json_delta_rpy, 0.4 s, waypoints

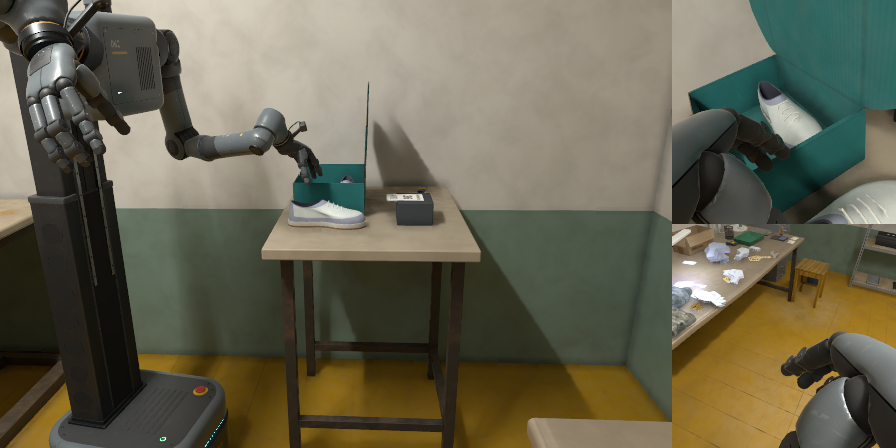R 485 -631 1214, 45 21 -87, 25 -96 -10, 96, tips 17 -13 122, 29 106 123, 6 107 125, -18 107 121. L 501 291 951, 37 0 -93, -1 -100 -1, 85, tips 16 4 124, 28 -97 125, 6 -98 125, -17 -98 121. Base. Camera 940 -1246 1318, -22 93 -31, 97 23 -1

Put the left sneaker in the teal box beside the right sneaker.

{"right": {"position": {"x": 0.3, "y": 0.3, "z": 0.0}, "thumb": {"thumb_x": -0.1, "thumb_y": 0.0, "thumb_z": 0.0}, "index": {"index_x": 0.0, "index_y": -0.1, "index_z": 0.0}, "middle": {"middle_x": 0.0, "middle_y": -0.1, "middle_z": 0.0}, "ring": {"ring_x": 0.0, "ring_y": -0.1, "ring_z": 0.0}}, "left": {"position": {"x": 24.2, "y": -1.4, "z": -62.2}, "rotation": {"roll": -0.6, "pitch": 0.1, "yaw": 7.1}, "thumb": {"thumb_x": 1.0, "thumb_y": -1.0, "thumb_z": 0.0}, "index": {"index_x": 0.0, "index_y": 1.0, "index_z": 0.0}, "middle": {"middle_x": 0.0, "middle_y": 0.3, "middle_z": 0.0}, "ring": {"ring_x": 0.0, "ring_y": 1.0, "ring_z": 0.0}}}
